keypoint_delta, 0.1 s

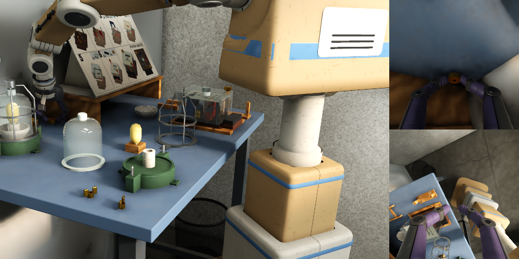R 305 183 1373, 0 100 0, 68 0 -73, 15, tips 0 -16 146, 0 15 147. L -419 398 1250, -7 86 50, -99 0 -15, 19, tips 0 18 145, 0 -17 146. Base. Camera 413, 2 31 95, 100 -5 0

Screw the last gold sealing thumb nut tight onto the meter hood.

R500500500503500497497500503t500499500i500500500 L500481500515501502485501497t500490496i500514494 B500500500
